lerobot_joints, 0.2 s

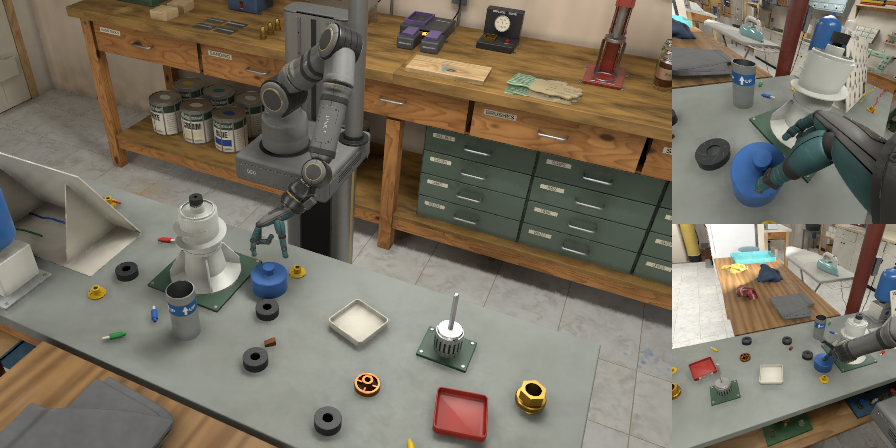R joints -84 41 -45 121 -45 26 166, 449 176 89, 46 20 -86, 41 -91 0, 41, tips 13 1 106, 13 74 105, 5 37 63. Torso joints 575. Base. Camera 1407 796 1014, -73 -34 -60, -44 90 2
{"j1.pos": -83.8, "j2.pos": 41.4, "j3.pos": -44.8, "j4.pos": 121.1, "j5.pos": -45.1, "j6.pos": 25.8, "j7.pos": 166.1, "grip.pos": 51, "thumb_x.pos": 12.7, "thumb_y.pos": 1.5, "thumb_z.pos": 106.3, "index_x.pos": 12.5, "index_y.pos": 74.4, "index_z.pos": 105.4, "middle_x.pos": 5.1, "middle_y.pos": 36.7, "middle_z.pos": 62.9, "t1.pos": 575.3, "forward.pos": 0.0, "left.pos": 0.0, "turn_left.pos": 0.0}

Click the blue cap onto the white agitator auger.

{"j1.pos": -82.1, "j2.pos": 50.1, "j3.pos": -44.6, "j4.pos": 115.9, "j5.pos": -38.3, "j6.pos": 22.0, "j7.pos": 163.2, "grip.pos": 42, "thumb_x.pos": 12.7, "thumb_y.pos": 5.6, "thumb_z.pos": 104.4, "index_x.pos": 12.5, "index_y.pos": 67.4, "index_z.pos": 105.5, "middle_x.pos": 5.1, "middle_y.pos": 36.6, "middle_z.pos": 62.8, "t1.pos": 574.6, "forward.pos": 0.0, "left.pos": 0.0, "turn_left.pos": 0.0}
